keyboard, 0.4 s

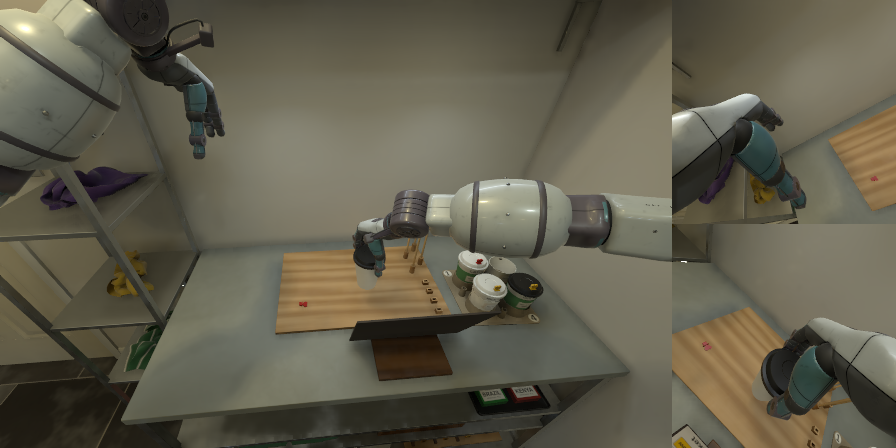R 98 536 571, 0 100 0, -37 0 93, 83, tips 21 5 153, 33 110 154, 9 109 154. L -277 187 575, 0 100 0, 12 0 -99, 119, tips 22 14 152, 30 -130 154, 6 -130 154. Base. Camera 747, 0 58 81, 100 0 0

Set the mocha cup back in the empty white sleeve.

R> d92 r19 w19 e11 x15
